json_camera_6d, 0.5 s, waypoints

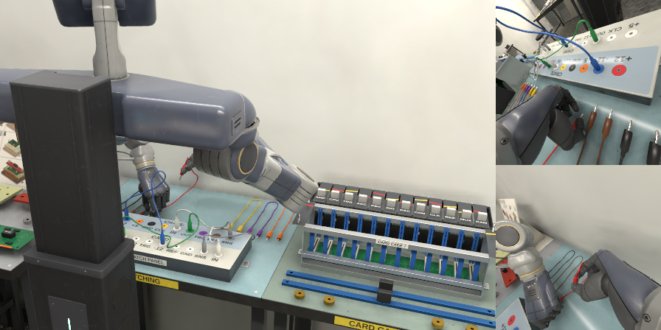R -192 14 1645, -75 66 6, -13 -24 96, 0, tips 15 38 124, 16 58 125, 7 45 63, -10 42 56, -22 42 51. L -293 148 1630, -4 90 43, -54 -38 75, 5, tips 17 -32 106, 18 -61 108, 6 -43 74, -10 -40 66, -22 -39 59. Base. Camera 787, 1 -92 -39
{"right": {"position": [-0.192, 0.014, 1.645], "rotation": [-0.651, -0.711, -0.267, -0.135, -0.239, 0.962], "gripper": 0.000, "thumb": [0.015, 0.038, 0.124], "index": [0.016, 0.058, 0.125], "middle": [0.007, 0.045, 0.063], "ring": [-0.010, 0.042, 0.056], "little": [-0.022, 0.042, 0.051]}, "left": {"position": [-0.293, 0.148, 1.630], "rotation": [-0.838, 0.207, -0.505, -0.544, -0.382, 0.747], "gripper": 0.005, "thumb": [0.017, -0.032, 0.106], "index": [0.018, -0.061, 0.108], "middle": [0.006, -0.043, 0.074], "ring": [-0.010, -0.040, 0.066], "little": [-0.022, -0.039, 0.059]}, "base": [0.000, 0.000, 0.000]}

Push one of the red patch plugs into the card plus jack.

{"right": {"position": [-0.192, 0.014, 1.645], "rotation": [-0.650, -0.709, -0.272, -0.139, -0.242, 0.960], "gripper": 0.001, "thumb": [0.019, 0.067, 0.110], "index": [0.021, 0.031, 0.112], "middle": [0.007, 0.045, 0.062], "ring": [-0.011, 0.043, 0.056], "little": [-0.021, 0.041, 0.051]}, "left": {"position": [-0.293, 0.159, 1.635], "rotation": [-0.839, 0.206, -0.504, -0.543, -0.383, 0.748], "gripper": 0.006, "thumb": [0.017, -0.032, 0.107], "index": [0.018, -0.061, 0.108], "middle": [0.006, -0.044, 0.074], "ring": [-0.010, -0.040, 0.066], "little": [-0.021, -0.039, 0.058]}, "base": [0.000, 0.000, -0.001]}
